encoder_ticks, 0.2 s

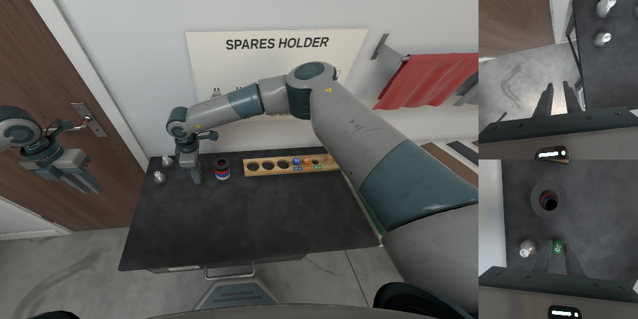R joints 90 -3 -109 85 -88 71 -3, 546 129 838, 0 0 -100, -100 -1 0, 30. L joints 84 78 -91 121 85 -84 41, 467 446 913, 1 -1 -100, -4 -100 1, 26. Torso joints 704. Base. Head -4 50. Camera 132 -2 1424, 64 -5 -77, -7 -100 0
3073,2019,805,3018,1044,2855,2012,30,3009,2932,1011,3420,3021,1093,2512,26,704,0,0,2048,2003,2616

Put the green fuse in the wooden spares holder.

3095,2025,820,3035,1060,2870,2017,27,3009,2932,1011,3420,3021,1093,2512,26,704,0,0,2048,2003,2616
